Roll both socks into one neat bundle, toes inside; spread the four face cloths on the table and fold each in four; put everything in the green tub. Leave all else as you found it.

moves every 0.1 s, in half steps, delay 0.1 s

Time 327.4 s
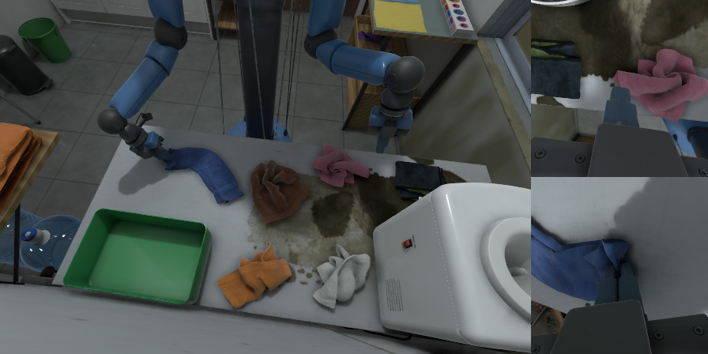C563 R418697366540591500409540498006e432620432 L589651347514597480407520531000e547621427

hold
hold
hold
R502496502501500506500
R504490501501500514500
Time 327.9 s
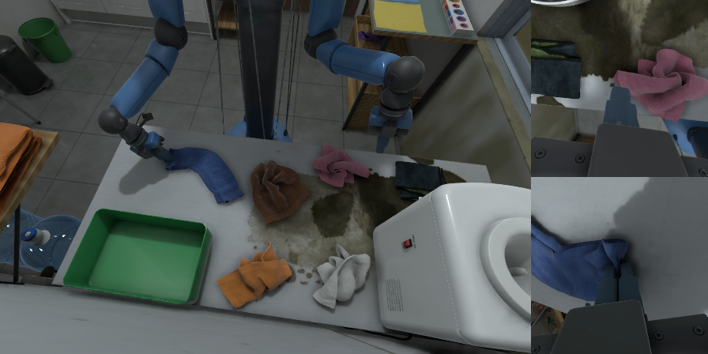C563 R418697366540591500409540498006e432620432 L589651347514597480407520531000e547621427

R506482501500500520500
R508480500499500525500
R508486500500500529500
R506490501498500533500
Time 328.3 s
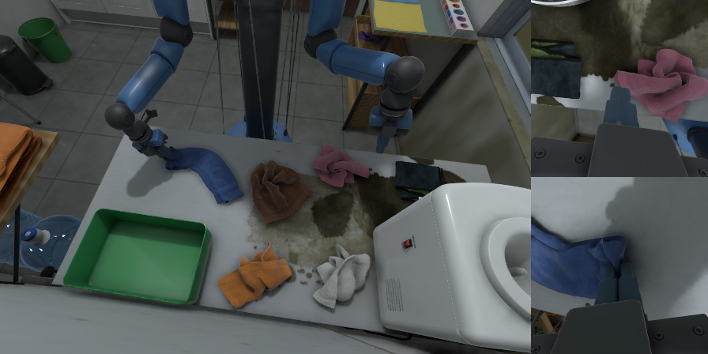C563 R419694366527596500404527498006e436621437 L589651347515597480407520531000e547621427

R504492501499500535500
R504494501499500535500
R506492499499500535500
R506492499499500535500
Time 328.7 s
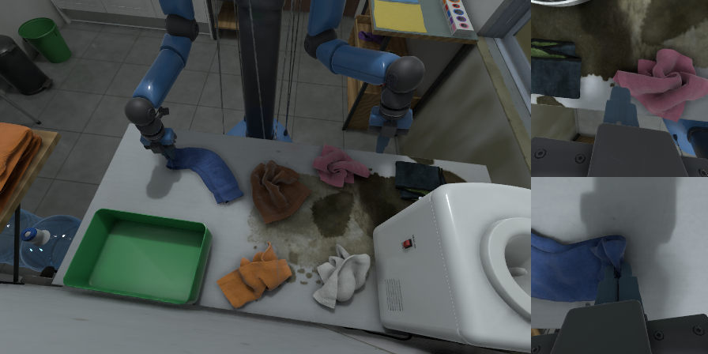C563 R420692366501600500400501498006e439621443 L589651347515597480407520531000e547621427

R506492501499500535500
R506492501499500535500
R504494501499500535500
R502496500501500535500
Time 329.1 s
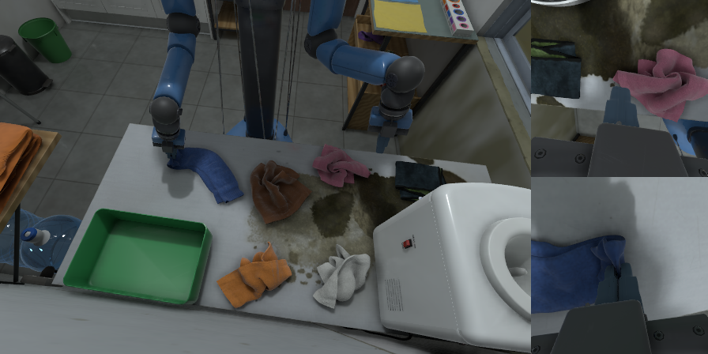C563 R422690366475597499403474498006e440621446 L589651347515597480407520531000e547621427

R502498500501500535500
R502500500499500535500
R502502502499500535500
R502502500499500535500
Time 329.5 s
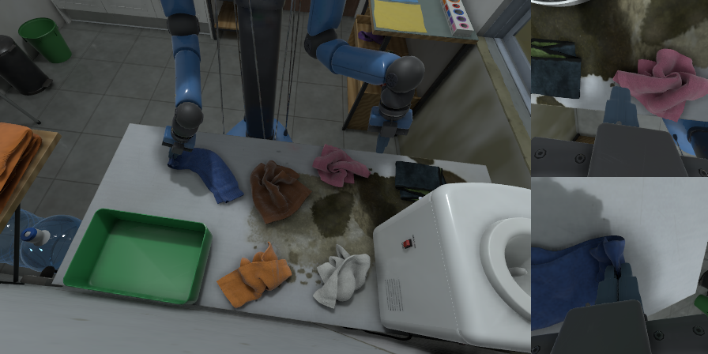C563 R422690366450586499414450499006e440621444 L589651347515597480407520531000e547621427

R502500500499500535500
R500500502501500535500
R502500500501500535500
R504500501498502533500
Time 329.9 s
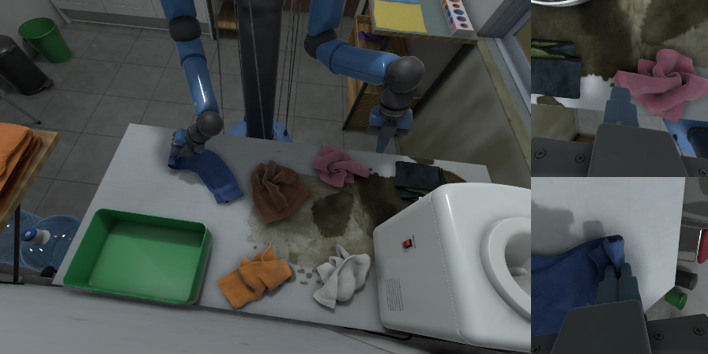C563 R423690366429570498430429499006e442621439 L589651347515597480407520531000e547621427

R510502500499500527500
R516504501500500518500
R521506502500500510500
R525510501500500502500
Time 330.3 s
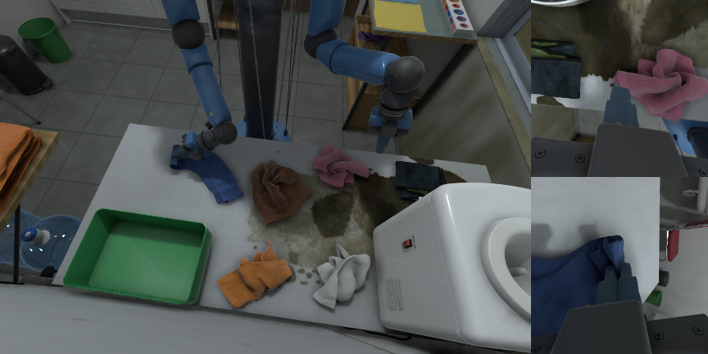C563 R425690366416554498446416500006e446620431 L589651347515597480407520531000e547621427

R529512500501500496500
R527512501500500492500
R520510500499500486500
R512508500501500484500
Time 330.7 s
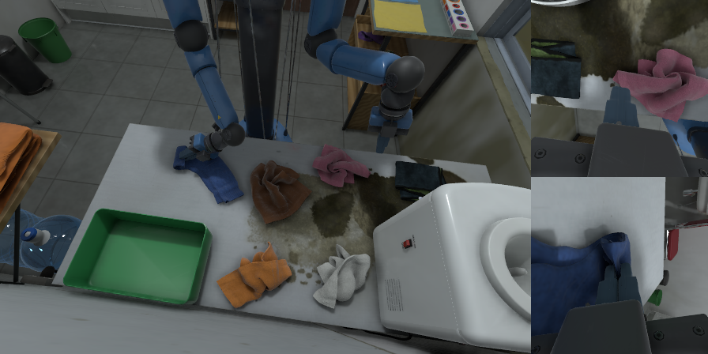C563 R431693366417556498444417499006e448619429 L589651347514597480407520531000e547621427

hold
hold
R500500500500500498500
hold
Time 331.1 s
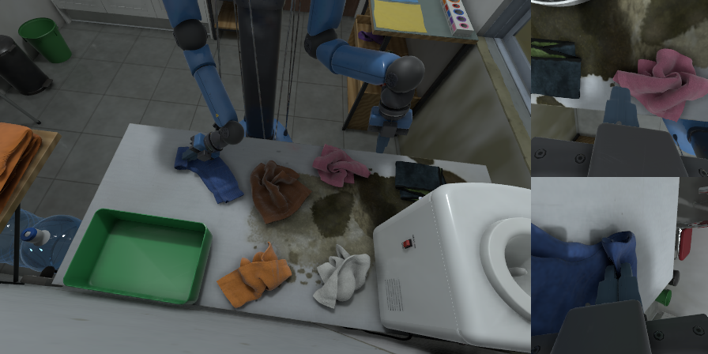C563 R432694366421561498439421499006e448620430 L589651347514597480407520531000e547621427

hold
hold
hold
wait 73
R500500502501500494500
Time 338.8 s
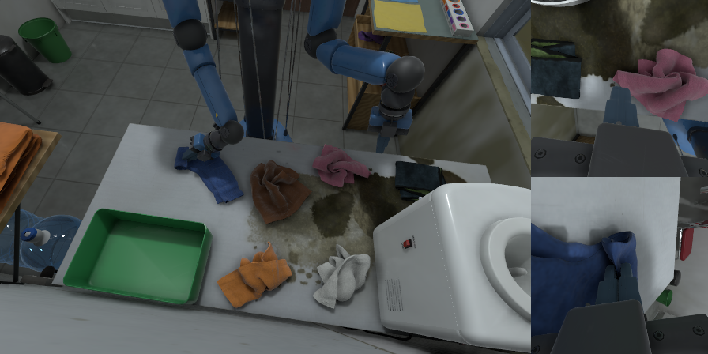C563 R432694366421562498438421499006e447620430 L589651347514597480407520531000e547621427

R500500502501500485500
R500502500499500476500
R500502500500500469500
R500502500502500467500
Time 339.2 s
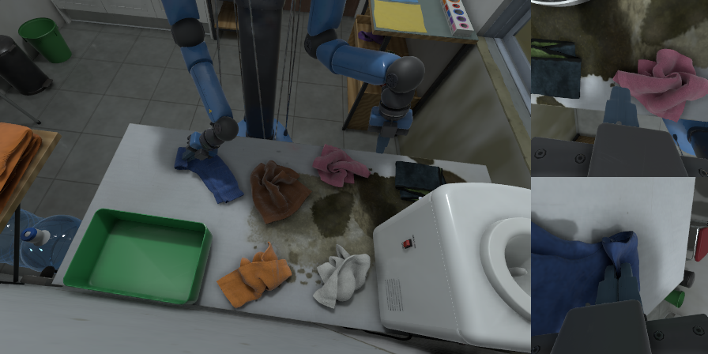C563 R433694366430572498428430499006e445620434 L589651347514597480407520531000e547621427

R500502500502500467500
R500502500501500465500
R500502500499500465500
R500502502500500467500
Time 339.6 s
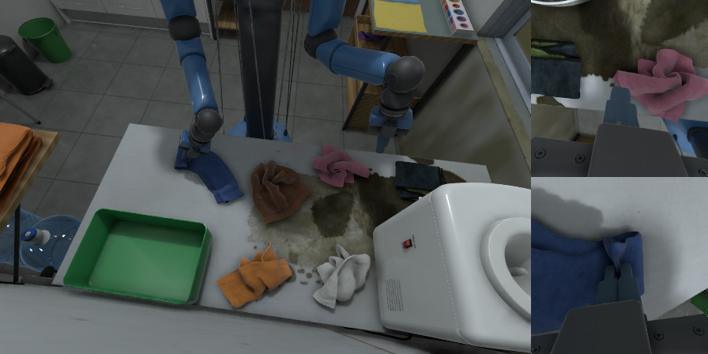C563 R433695366451587499413451499005e442621440 L589651347514597480407520531000e547621427

R500502500500500467500
R500502500501500473500
R500500500500500482500
R502500500500500490500
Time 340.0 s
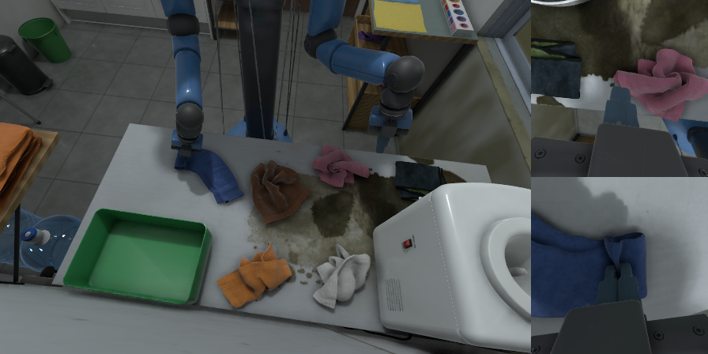C563 R433695366471596499404471499005e440621444 L589651347514597480407520531000e547621427

hold
hold
R500498502500500500525
R502496502
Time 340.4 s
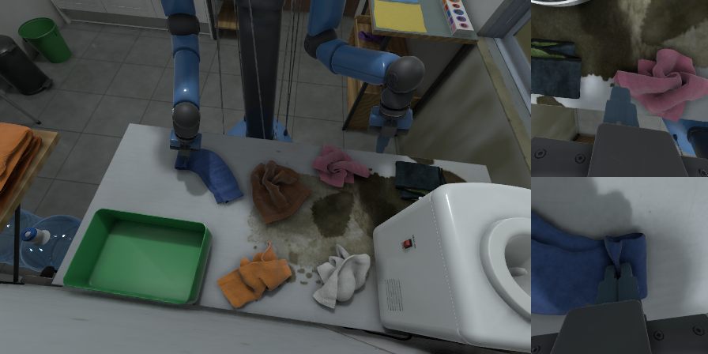C563 R433695366474596499404474498005e440621445 L589651347514597480407520531000e547621427

R504496501
R508498500
R510500500
R510500500
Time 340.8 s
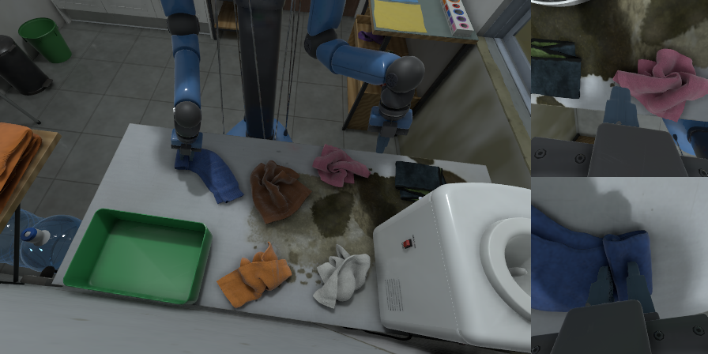C563 R434694367474596499404474498028e440621445 L589651347514597480407520531000e547621427

R508500498
R506500499
hold
hold
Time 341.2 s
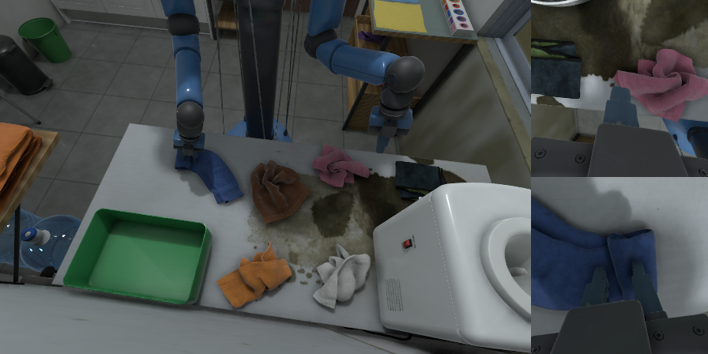C563 R436694366474596499404474498030e440621445 L589651347514597480407520531000e547621427

hold
R500494500502500498500
R500486500501500494500
R500480500500500490500
R500478502500500488500
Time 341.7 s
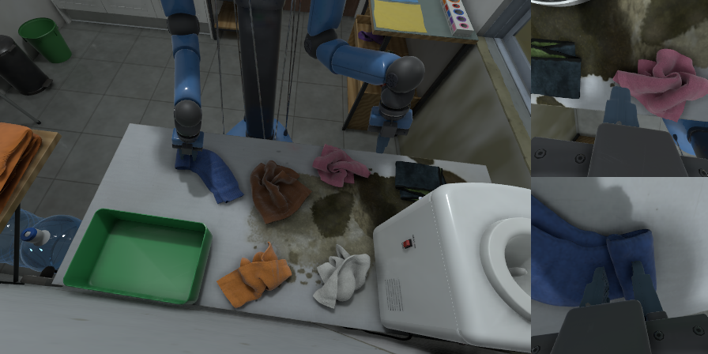C563 R436692366477597499403477498030e440621445 L589651347514597480407520531000e547621427

R494482501500500482500
R488490500500502478500
R484496499499502474500
R483500497500502469500
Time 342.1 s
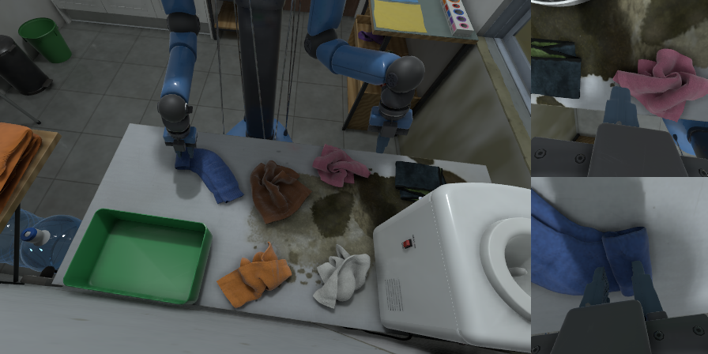C563 R434689366491600499400491499030e440621446 L589651347514597480407520531000e547621427

R481500498500504467500
R479500498500504469500
R479500498500502469500
R479500498500502469500
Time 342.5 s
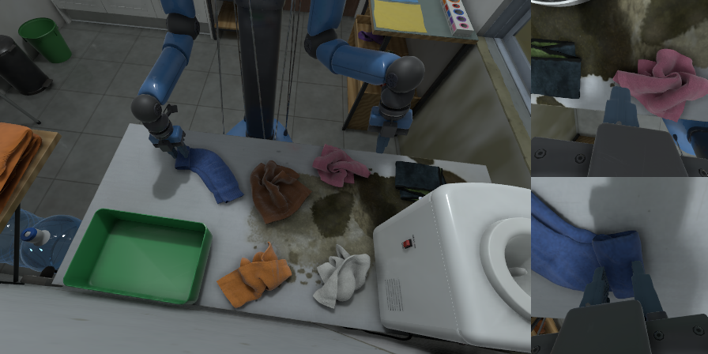C563 R430689366516599499401516501030e440621444 L589651347514597480407520531000e547621427

R477498498500502469500
R480498500500502469500
R484498499501502475500
R488498500501502484500
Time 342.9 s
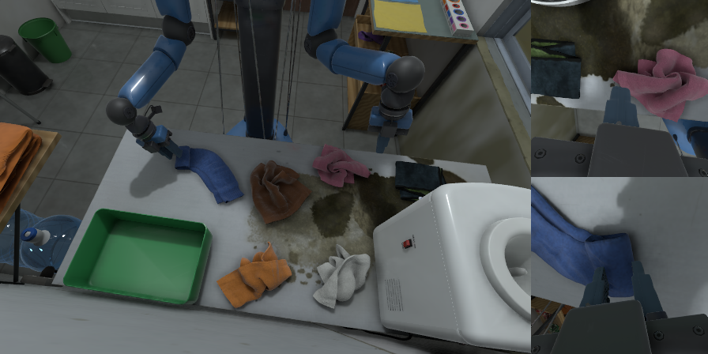C563 R425689366540592498408540503030e436621437 L589651347514597480407520531000e547621427

R494498499500500492500
R498500500
R500500500500500500500
hold
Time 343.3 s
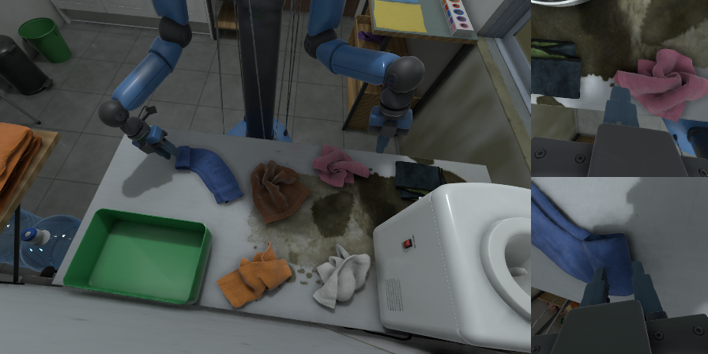C563 R424689366543590498410544503030e435621436 L589651347514597480407520531000e547621427

R500500500500500500494
R501504504500496498500
R504510507499492496500
R504518509501492496500
R504522509501492496500
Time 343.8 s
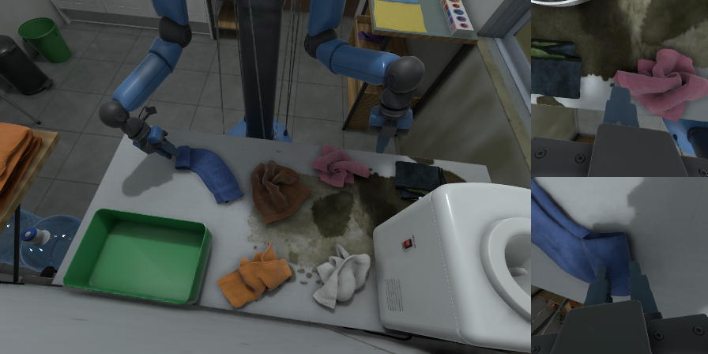C563 R424690366545589499411545500024e435621436 L589651347514597480407520531000e547621427

R503520505
R502518502
R502514500
R502510502
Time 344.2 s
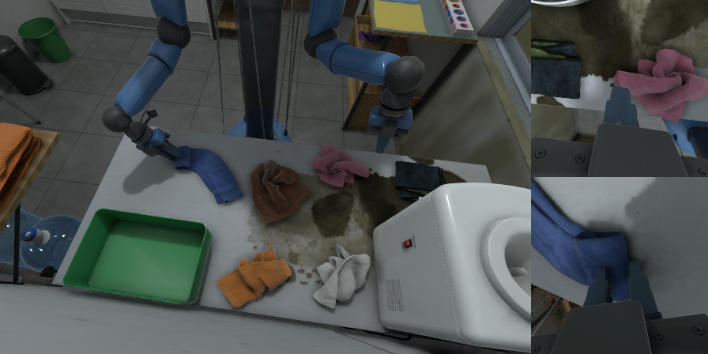C563 R425695368547588501412547497024e434620434 L589651347514597480407520531000e547621427

hold
R500502500
hold
hold
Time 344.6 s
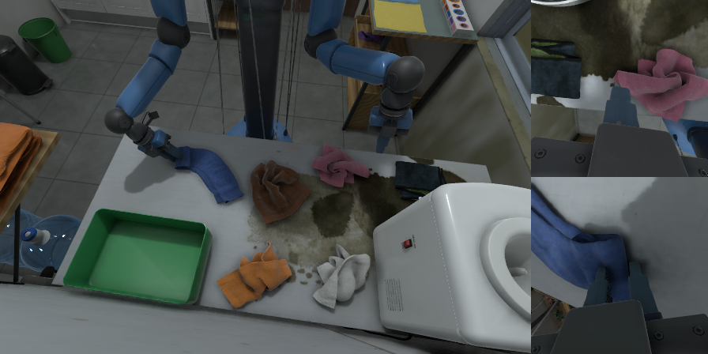C563 R425696368547588501412547497024e434620434 L589651347514597480407520531000e547621427

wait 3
R502500502500500500476
R504500501
R506500501
R508500500
R508500500
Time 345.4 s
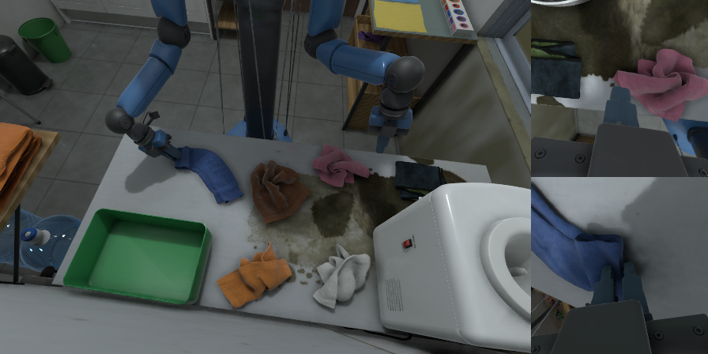C563 R426696368547588501412547497007e434620435 L589651347514597480407520531000e547621427

hold
hold
hold
hold
R502496500499500506500
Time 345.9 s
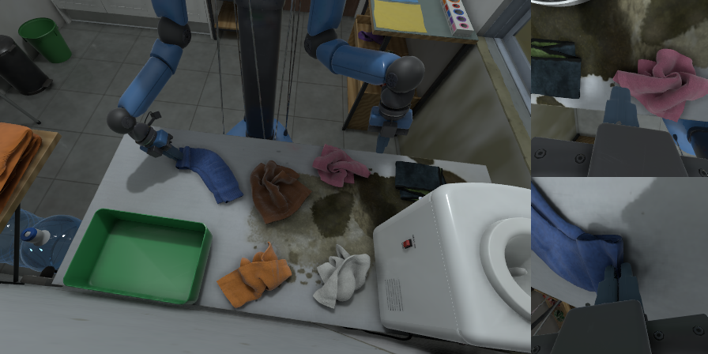C563 R427696368547588501412547497006e435620435 L589651347514597480407520531000e547621427

R504492501499500515500
R506486501499500525500
R506480501500500531500
R506482501498500531500
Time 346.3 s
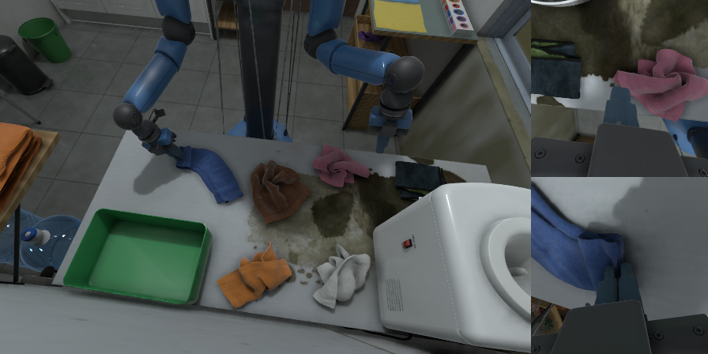C563 R428694368534594501406534497006e437621439 L589651347515597480407520531000e547621427

R506486501498500531500
R508490500498500533500
R508490500498500533500
R506490501498500533500
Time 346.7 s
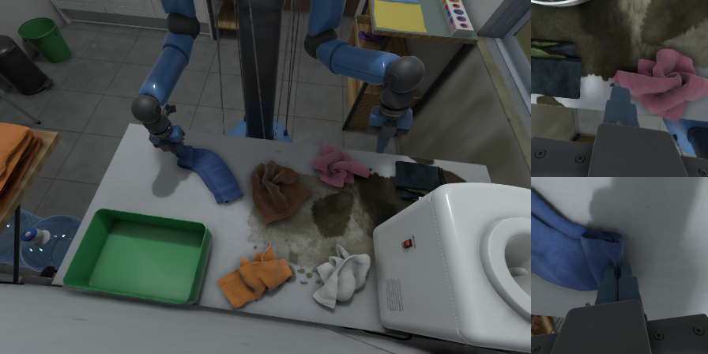C563 R430691368510600500401510497006e440621445 L589651347515597480407520531000e547621427

R506490501500500533500
R508490500500500533500
R508490500498500533500
R506492501498500533500
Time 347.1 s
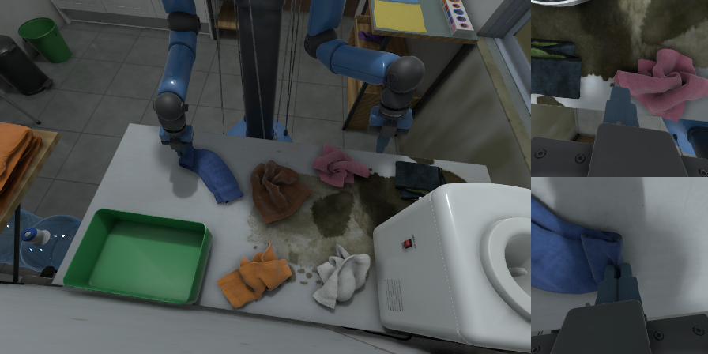C563 R431689368485599500401485497006e440621448 L589651347515597480407520531000e547621427

R504494501498500533500
R504496499498500533500
R504496499498500533500
R502498500500500533500
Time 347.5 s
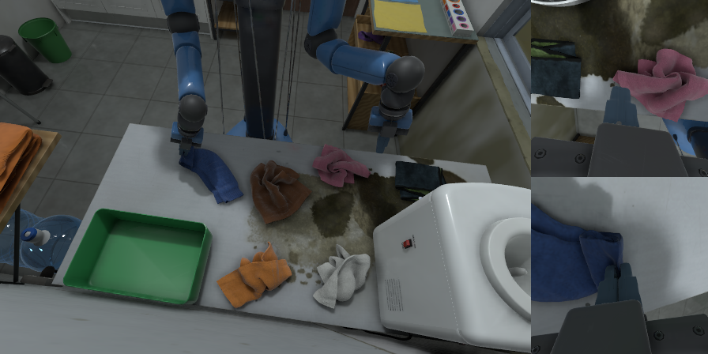C563 R432687368460592498408460497005e440621447 L589651347515597480407520531000e547621427

R502500500500500533500
R502500502498500533500
R504498501498500533500
R504498501499500535500
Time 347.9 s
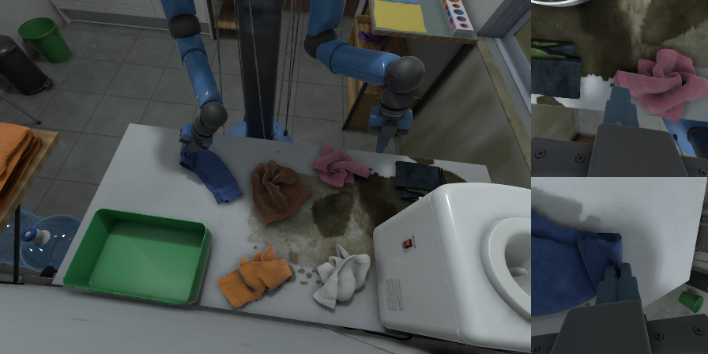C563 R433687368439579498421439498005e441621442 L589651347515597480407520531000e547621427

R504498499498500533500
R502500500499500525500
R502498500500500518500
hold
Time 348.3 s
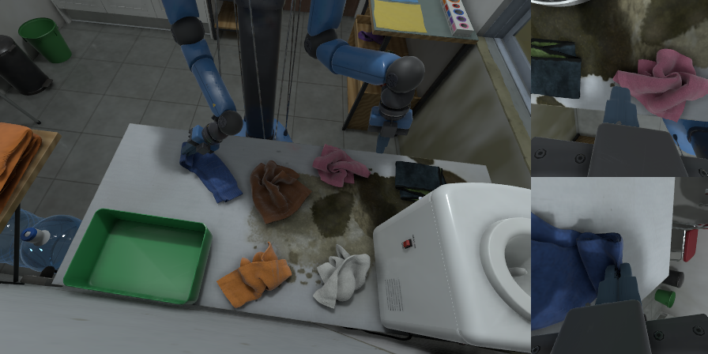C563 R434687368423563497437423498005e445621436 L589651347514597480407520531000e547621427

R500500500500500502500
hold
hold
hold
R502502500500502508500
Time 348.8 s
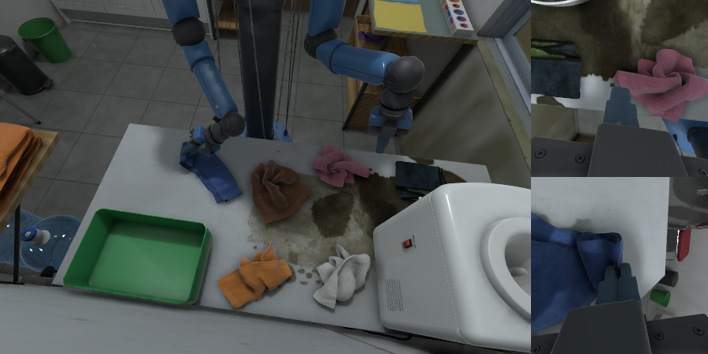C563 R434687368421562497438421498005e446620435 L589651347514597480407520531000e547621427

R506506501499504515500
R512508500500506518500
R516510497500508518500
R520508496501508514500
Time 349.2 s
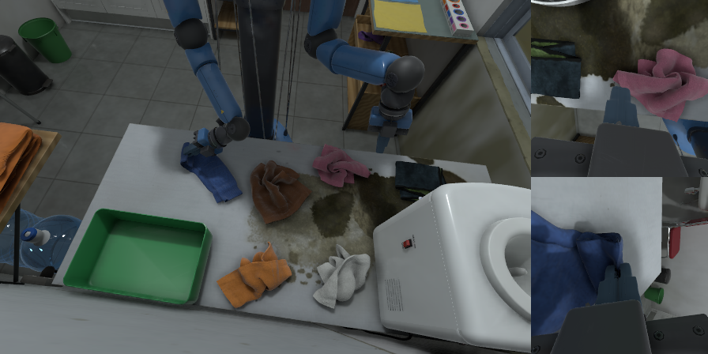C563 R435689368415552500448415501005e451619427 L589651347515597480407520531000e547621427

R524504497502510508500
R524504497500512502500
R524504497500512500500
R526506497499512496500
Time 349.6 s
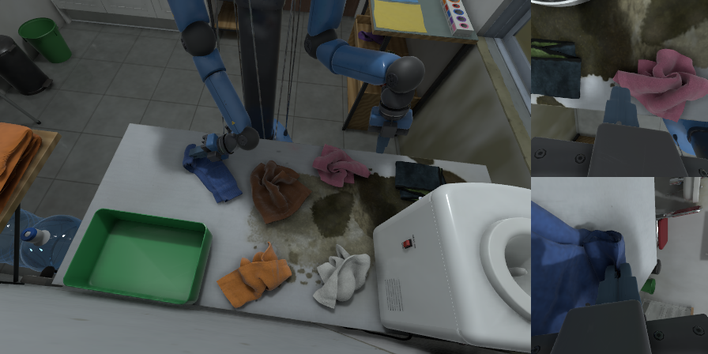C563 R440690367412548506453412503005e457616419 L589651347514597480407520531000e547621427

R526508497498514492500
R526512499498514488500
R524512497497512484500
R518510498497508482500
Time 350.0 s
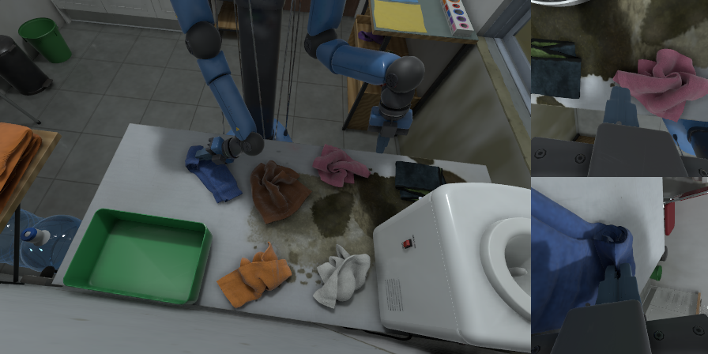C563 R445692366416552514449415509005e461612412 L589651347514597480407520531000e547621427

R510506500497506482500
R504504501
R500500500499500496500
R500500500
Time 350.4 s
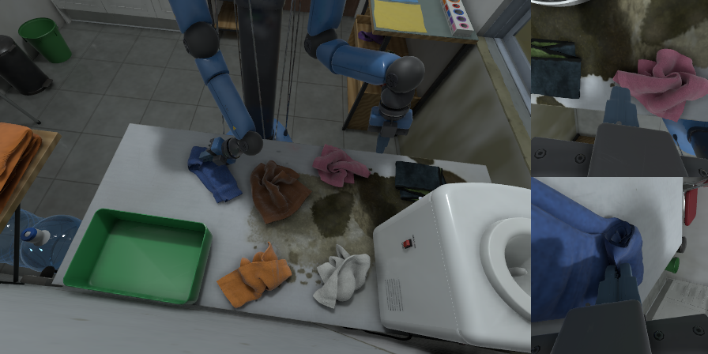C563 R448693366423561516440421513005e459613414 L589651347515597480407520531000e547621427

hold
hold
hold
hold
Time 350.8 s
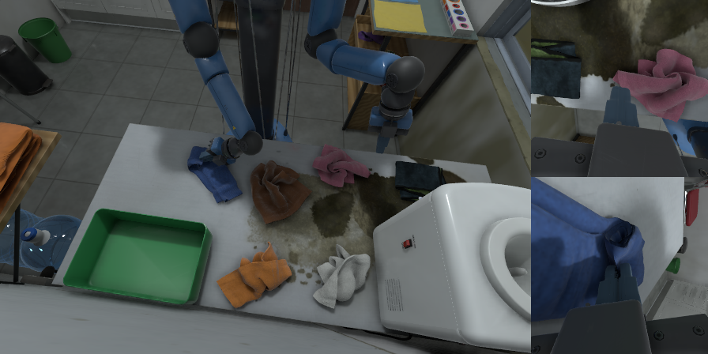C563 R448693366423562516440421513005e459614414 L589651347514597480407520531000e547621427

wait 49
R500500500498500492500
R500502500497500484500
R498502502495500474500
R498502502493500467500
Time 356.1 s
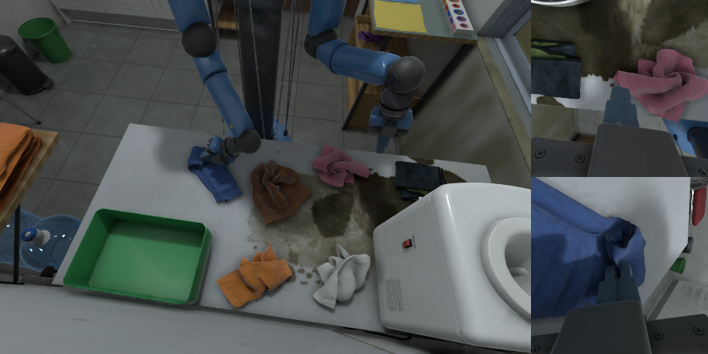C563 R448693366427566516435425514005e456615417 L589651347514597480407520531000e547621427

R500502500493500465500
R500502500493500465500
R500500500493500465500
R502500500491500467500
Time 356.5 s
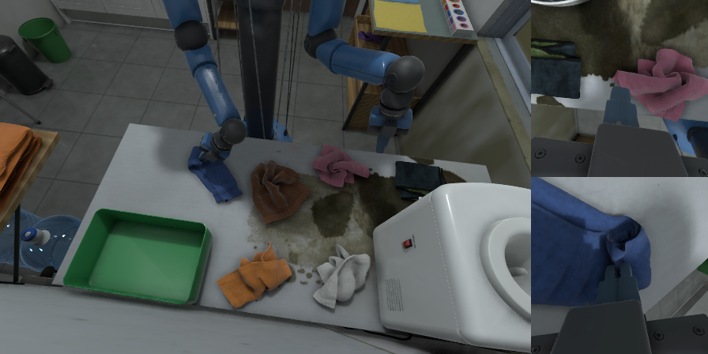C563 R448694366446583512418445518005e448619428 L589651347514597480407520531000e547621427

R502500500493500473500
R500500500496500478500
hold
hold
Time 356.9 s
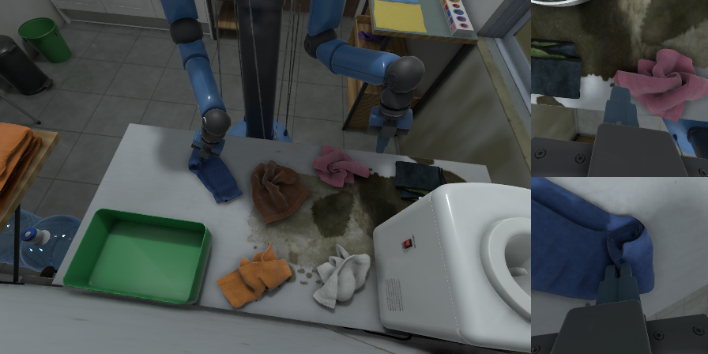C563 R448694366465593507409464520004e443621436 L589651347514597480407520531000e547621427

hold
R504498499500500500520
R506494499
R508496498
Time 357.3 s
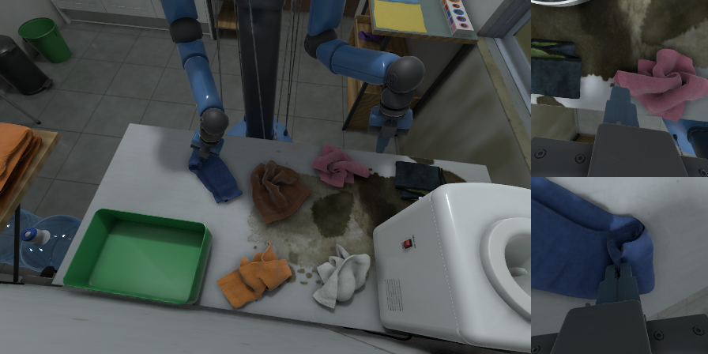C563 R449693366466594507408465520004e443621436 L589651347514597480407520531000e547621427

R510498498
R508500498
R504500499
R502500500
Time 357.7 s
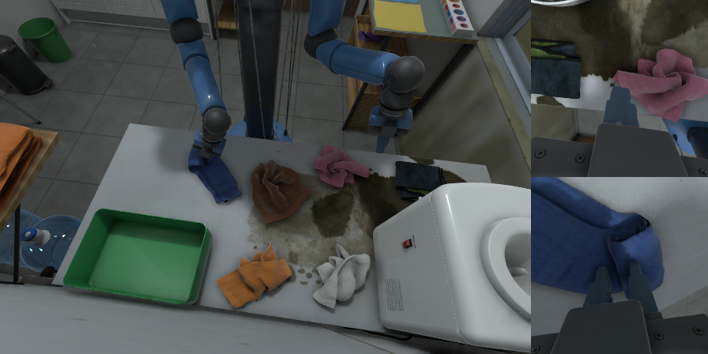C563 R451693366466594507408465520024e444621435 L589651347514597480407520531000e547621427

hold
hold
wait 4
R500494500499500494500
R500486502497500486500
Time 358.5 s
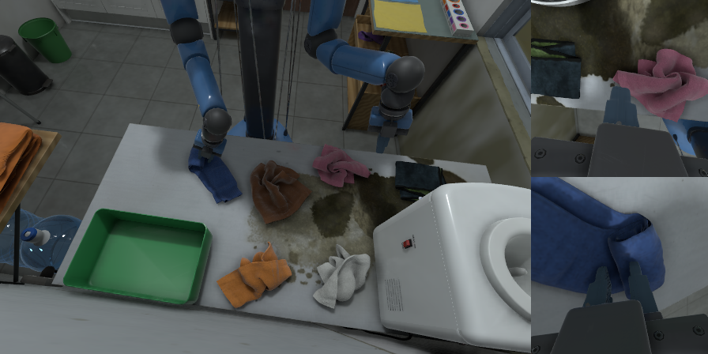C563 R451693366466594507408465520024e444621435 L589651347514597480407520531000e547621427

R500480502496500480500
R498478502495500476500
R493484504493500475500
R487494505493500473500
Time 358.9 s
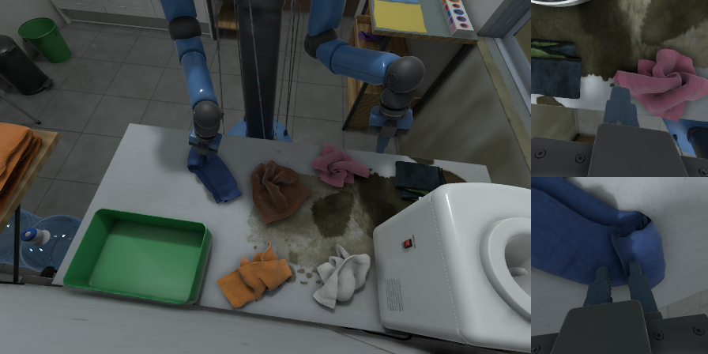C563 R451689366482598504404481521024e441621442 L589651347514597480407520531000e547621427

R482500503494500471500
R480500502494500469500
R478500504494502469500
R476500505494502469500
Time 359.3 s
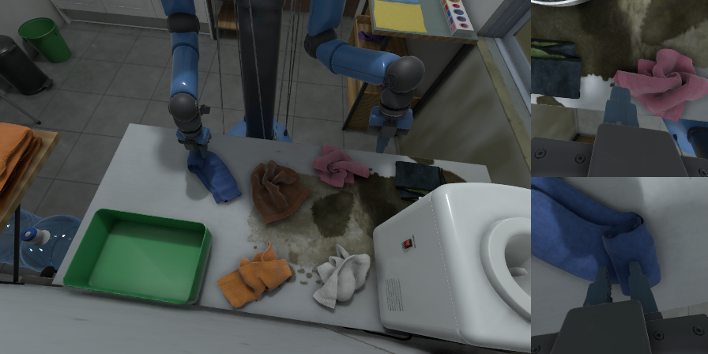C563 R446688367505600499402505521024e440621448 L589651347514597480407520531000e547621427

R476500505493500467500
R476500503491500467500
R474500503492502469500
R474498503494502469500
